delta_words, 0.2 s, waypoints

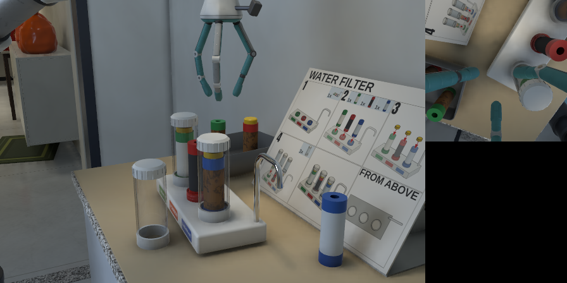R 16 178 946, -1 100 0, -94 -1 -35, 52, tips 0 -32 199, 28 16 199, -28 16 200. Base. Camera 409, 0 29 96, 100 1 0

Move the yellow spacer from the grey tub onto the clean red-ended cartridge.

R right 27 down 16 away 60 tipaway 0 close 1t500501500i499500500m500500500 B500500500
